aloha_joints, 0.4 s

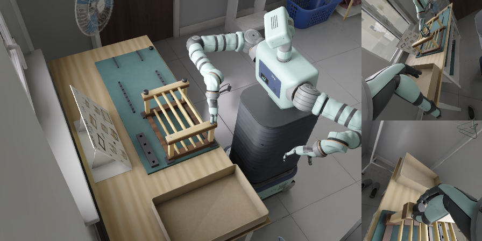R joints 98 40 -68 105 97 -71 50, 474 72 201, 0 1 -100, 50 87 1, 20, tips 13 22 104, 18 54 105, 4 55 105. L joints 123 144 -94 118 154 -95 -10, 299 464 281, 0 0 -100, -76 64 0, 81, tips 13 10 103, 18 -89 104, 3 -90 105. Torso joints 187. Base. Camera 1096 982 1489, -29 -58 -76, -90 43 1
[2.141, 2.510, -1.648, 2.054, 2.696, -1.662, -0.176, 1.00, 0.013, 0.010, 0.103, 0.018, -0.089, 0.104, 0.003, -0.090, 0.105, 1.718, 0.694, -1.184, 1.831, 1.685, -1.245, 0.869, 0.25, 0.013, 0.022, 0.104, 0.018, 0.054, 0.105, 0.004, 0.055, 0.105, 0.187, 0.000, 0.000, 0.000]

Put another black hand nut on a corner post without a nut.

[2.141, 2.510, -1.648, 2.054, 2.696, -1.662, -0.176, 1.00, 0.013, 0.010, 0.103, 0.018, -0.089, 0.104, 0.003, -0.090, 0.105, 1.719, 0.694, -1.184, 1.831, 1.689, -1.247, 0.869, 0.27, 0.013, 0.021, 0.104, 0.018, 0.056, 0.105, 0.004, 0.056, 0.105, 0.187, 0.000, 0.000, 0.000]
